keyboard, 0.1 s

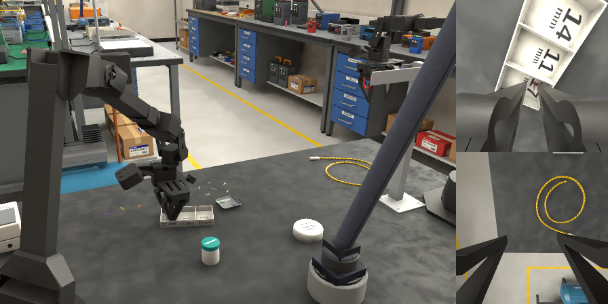R 433 315 1134, 1 100 -4, -88 -1 -47, 66. L -130 498 781, -6 100 1, 46 3 -89, 15. Camera 513, 0 40 92, 100 -1 0

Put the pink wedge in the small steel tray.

L> d2 r1 k1 l1 x1
